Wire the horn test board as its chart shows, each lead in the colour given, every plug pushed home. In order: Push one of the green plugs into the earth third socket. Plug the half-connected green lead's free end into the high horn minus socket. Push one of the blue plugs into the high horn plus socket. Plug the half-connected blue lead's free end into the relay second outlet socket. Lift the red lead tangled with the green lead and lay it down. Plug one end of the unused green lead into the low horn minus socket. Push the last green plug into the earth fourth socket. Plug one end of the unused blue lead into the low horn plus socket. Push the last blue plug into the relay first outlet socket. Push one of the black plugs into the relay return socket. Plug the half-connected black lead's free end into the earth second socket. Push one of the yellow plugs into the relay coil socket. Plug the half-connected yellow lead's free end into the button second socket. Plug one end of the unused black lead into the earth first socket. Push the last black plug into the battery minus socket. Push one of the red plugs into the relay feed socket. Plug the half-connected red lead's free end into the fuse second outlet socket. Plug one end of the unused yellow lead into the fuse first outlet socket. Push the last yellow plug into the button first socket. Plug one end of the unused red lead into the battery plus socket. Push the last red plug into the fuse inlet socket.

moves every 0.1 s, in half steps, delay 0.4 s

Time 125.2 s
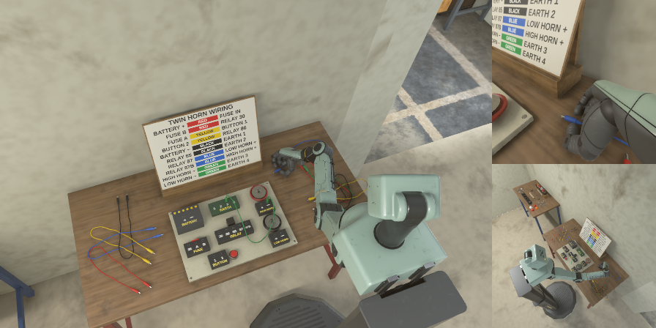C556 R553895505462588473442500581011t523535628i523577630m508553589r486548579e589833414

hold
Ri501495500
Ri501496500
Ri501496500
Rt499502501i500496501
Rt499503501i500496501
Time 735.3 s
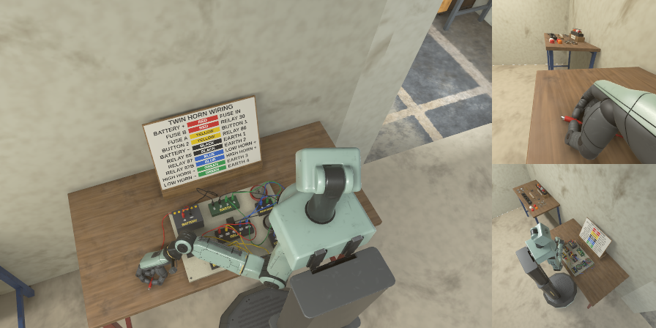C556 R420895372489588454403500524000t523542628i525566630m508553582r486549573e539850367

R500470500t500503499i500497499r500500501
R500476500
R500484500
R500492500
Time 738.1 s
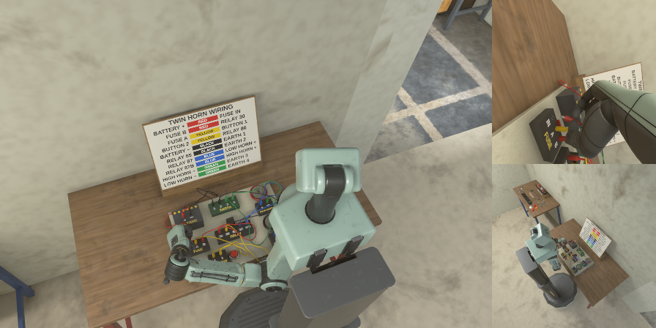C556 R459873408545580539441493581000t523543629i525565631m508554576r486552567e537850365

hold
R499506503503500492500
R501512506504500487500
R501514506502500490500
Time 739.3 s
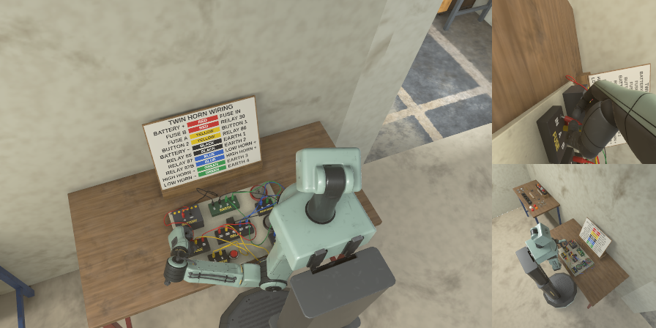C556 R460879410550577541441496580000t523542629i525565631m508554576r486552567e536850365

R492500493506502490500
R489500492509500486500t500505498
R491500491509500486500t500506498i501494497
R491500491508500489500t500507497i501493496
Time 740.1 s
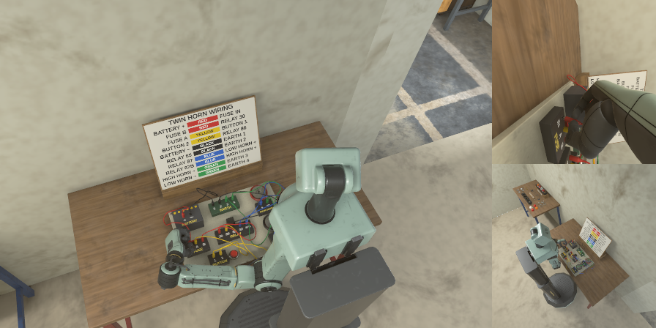C556 R458878409558567546441496581000t522542629i525565631m508554576r486552567e530849364

R498502496501500497500
hold
hold
hold
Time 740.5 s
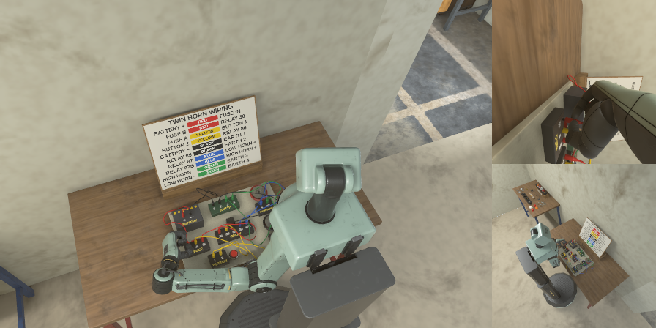C556 R456878408563560549441496581000t522543629i525566632m508554576r486552567e526848363

hold
hold
hold
hold
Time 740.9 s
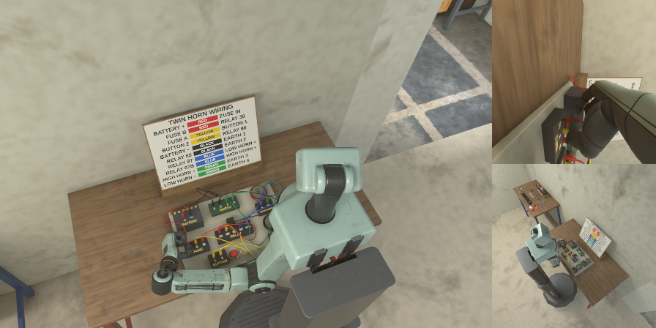C556 R456878408563560549441496581000t522543629i526566632m508554576r486552567e526848363

hold
hold
hold
hold
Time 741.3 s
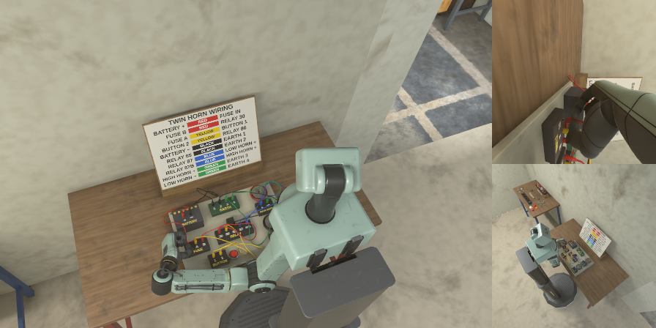C556 R456878408563560549441496581000t521543629i526566632m508554576r486552567e526848363

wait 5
Rt502513494i501486492r500499501
Rt504520489i503480486m500500501
Rt504524486i503476483
R502502499i503475482
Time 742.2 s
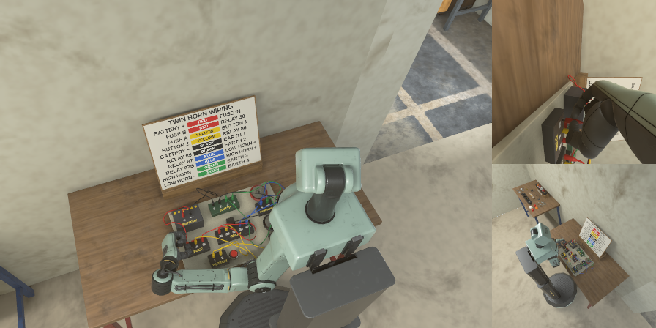C556 R456878408563560549441496581000t521543629i526566632m508554576r486552567e526848363

R502502499502500499500t504520489i504478485m500500499r500501499
Rt504516491i504482488m500501498r500501498
R502504499501500497500t504518491i504480487r500501499
R504504498503500496500t504520489i505479485
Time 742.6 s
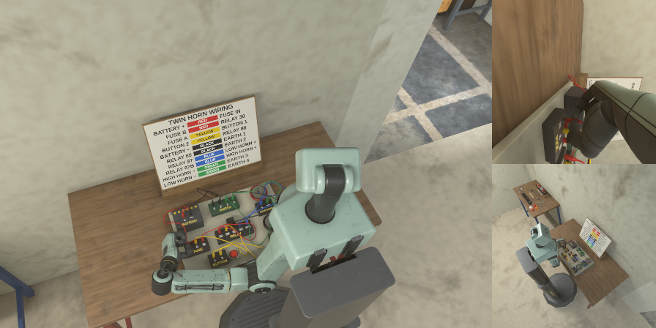C556 R456879407563560549441496581000t521544629i525566633m508554577r486551568e526848363

R503504501501500497500t504522487i505477483
R501504502498500501500t505524485i506475481m500499501
R503506501497500504500
R504506498497500504500
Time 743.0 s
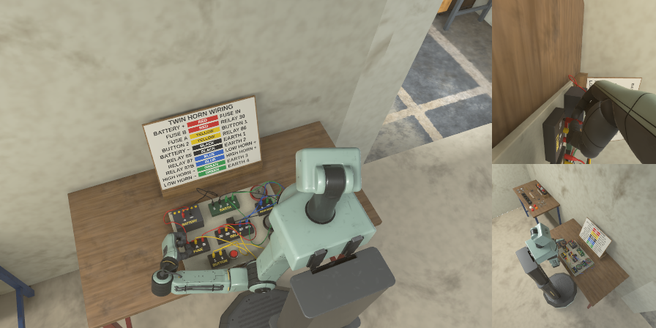C556 R457879407564558550441495581000t521544629i524566633m508555575r486552567e525848363

R502506499
hold
hold
R502510499
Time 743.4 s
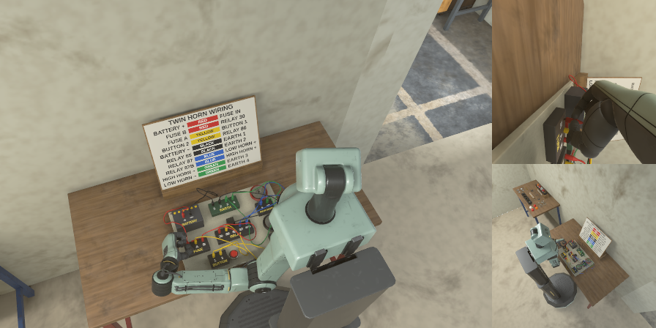C556 R457879407563560550441495581000t521544629i524566633m508554576r486552567e526848363

R502512499
R504514498
R505514497
R504514498
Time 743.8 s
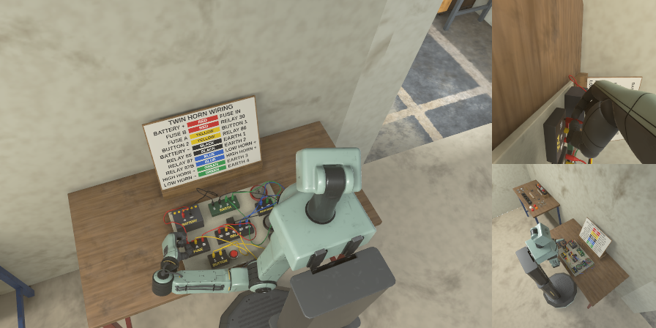C556 R457879407563560550441495581000t521544629i524566633m508554576r486552567e526848363

R504516500
R502520499
R501520497
hold
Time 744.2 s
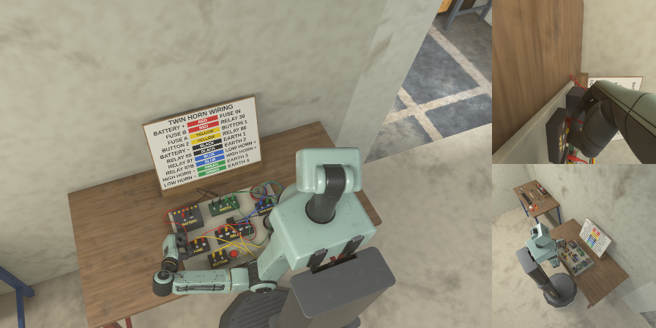C556 R457880407563560550441495581000t521544629i524567633m508554576r486552567e526848363

R500518496
R503518496
hold
hold
R502508499
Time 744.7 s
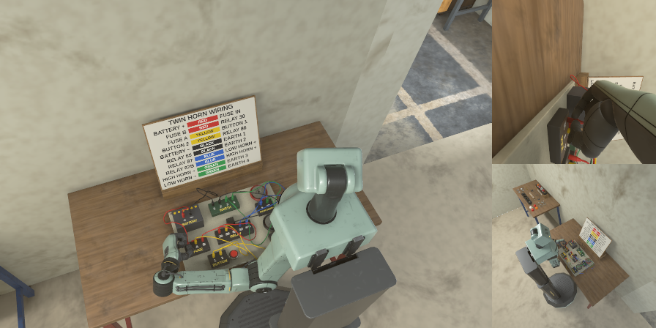C556 R457881407562560550441494581000t519545628i524567633m508554576r486552567e526848363

R502500499
R502498499
R502496499
hold
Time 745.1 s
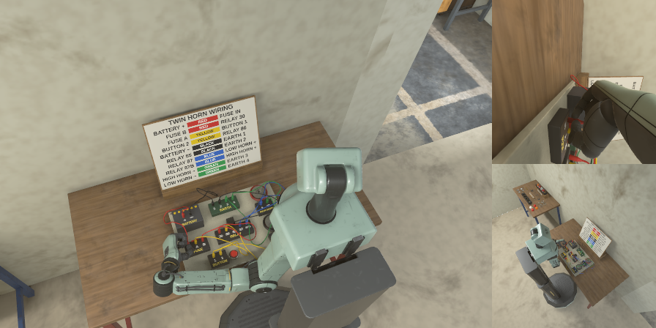C556 R457881407562560550441495581000t518545628i524567633m508554576r486552567e526848363

hold
R499498498
hold
Rt506523486i506475481r500499501
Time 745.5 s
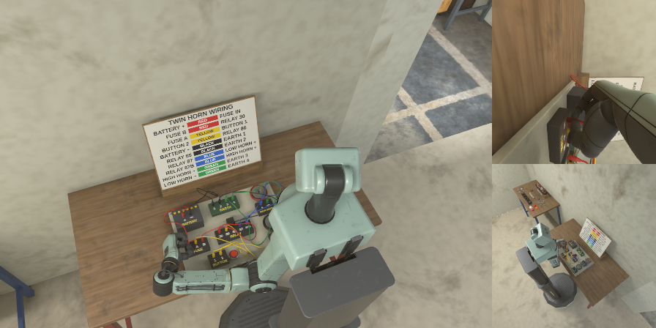C556 R457881408563560550441495581000t520545628i524566633m508554576r486552567e527849363

R499502498t505516491i504482487m500500503r500498503
R499504498t503503497i501497494m500500507r500498506
Rt503493500i500508497m500497510r500497510
Rt503491501i499510498m500499505r500498510
Rt502491502i499510500m500500503
Rt500497501i499504501m500501505
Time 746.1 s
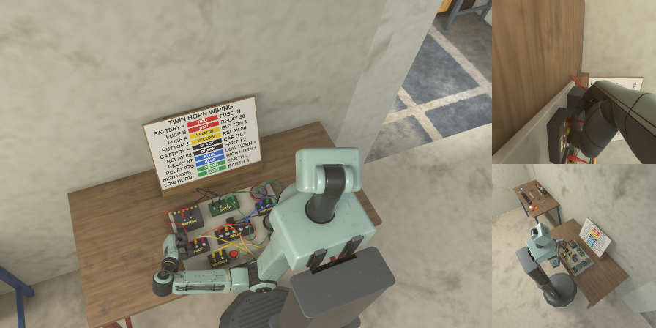C556 R457881408563560550441495581000t520544628i524567632m508553579r486550570e526848363

R499498498
R496492497498500501500i500499500
R489478492497500504500
R485464488495500507500
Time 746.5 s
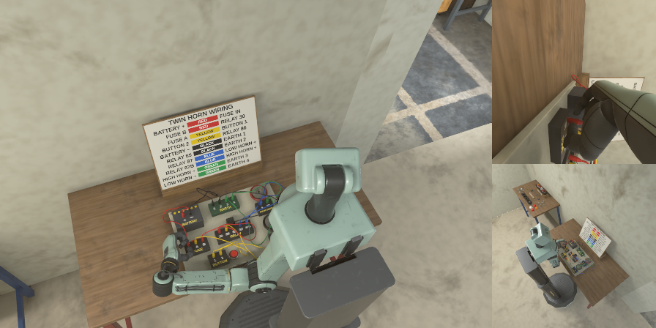C556 R457881407563560549441495581010t523536629i524578630m508552587r486548580e526848363

R482450487492500511500
R483444489490500512500
R486454491492500511500
R490470494495500507500
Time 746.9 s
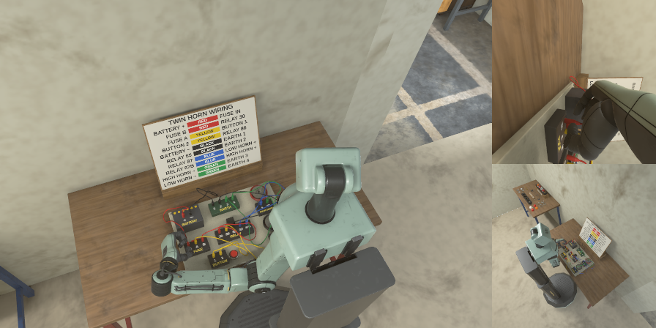C556 R455877406561563548441496581009t522536629i523577630m508552590r486548580e525848363

R496484497
hold
R500500500500500500500
hold
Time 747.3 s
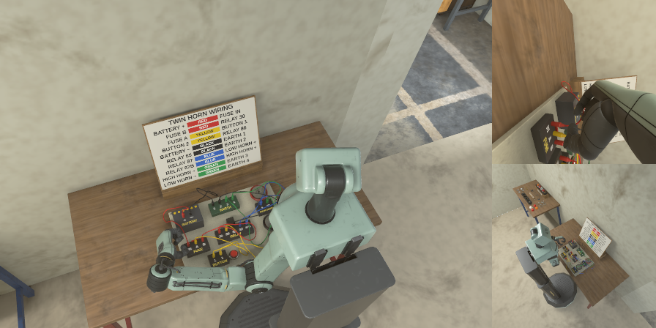C556 R451868403556570544441496581009t522536629i523577630m508552590r486548580e522848363

R500498500t500497500i500502500
R500492500500496500500t500494500i499506500
R500482500498490501500t500491500i499509500
R500466500496484502500t500490502i499509500
R500450500496478502500t499493500
R500436500496472502500t500497499
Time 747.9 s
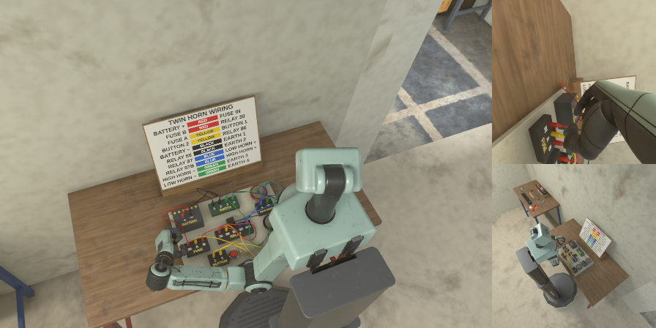C556 R451867403555571544441496581011t522535629i523578630m508552590r486548580e523848363

R500428500495468503500
R500424500494466501500
R500424500494466501500
R498432501496470500500
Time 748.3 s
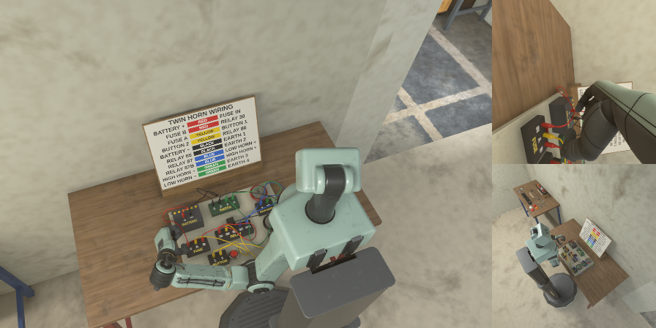C556 R451858403548572550430497571027t522524630i522588631m508553590r486548580e526848363

R498444501497474499500
R500460500497482499500
R500476500497490499500
R500488500
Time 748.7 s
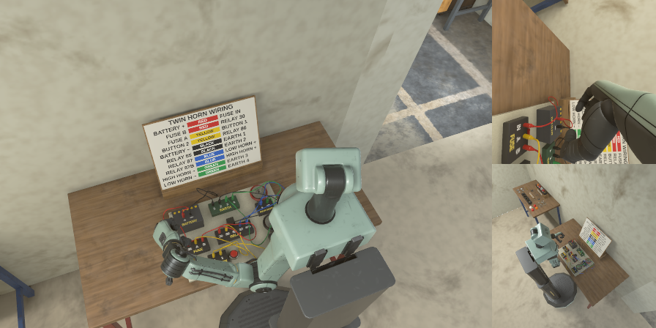C556 R450841403533576557414499551027t522524629i522588631m508553590r486548580e526848363

R500498500500500500500
R500500500
R500500500500500500500
hold
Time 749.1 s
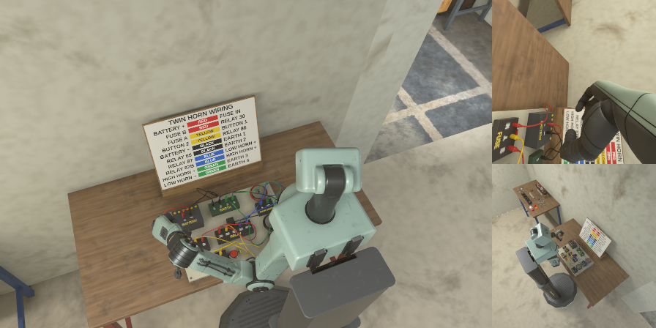C556 R449834404526576559408500540027t522524629i522588631m508553590r486548580e524848364

hold
hold
hold
hold
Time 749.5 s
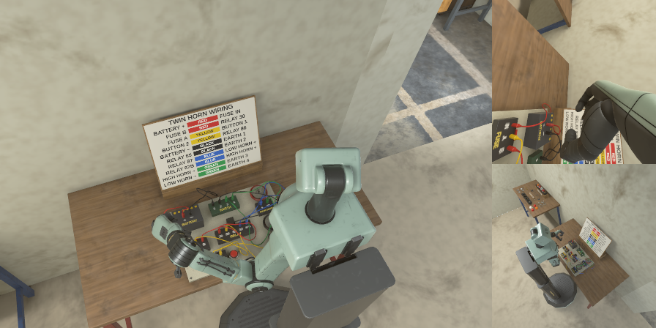C556 R449834404526576559408500540027t522524629i522588631m508553590r486548580e524848364

hold
hold
hold
hold
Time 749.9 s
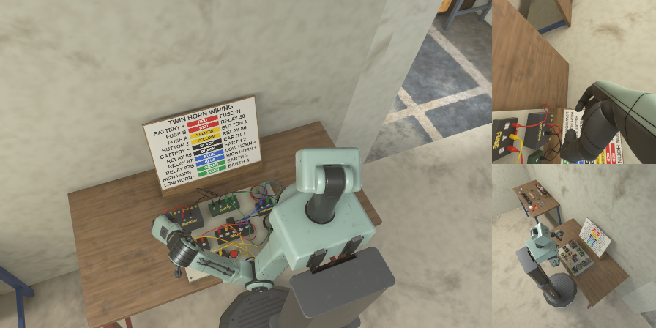C556 R449834404526576559409500540027t522524629i522588631m508553590r486548580e524848364

hold
hold
hold
hold
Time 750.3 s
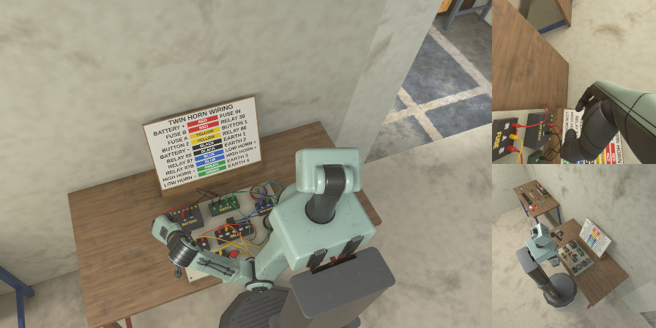C556 R449834404526576559409500540027t522524629i522588631m508553590r486548580e524848364

done
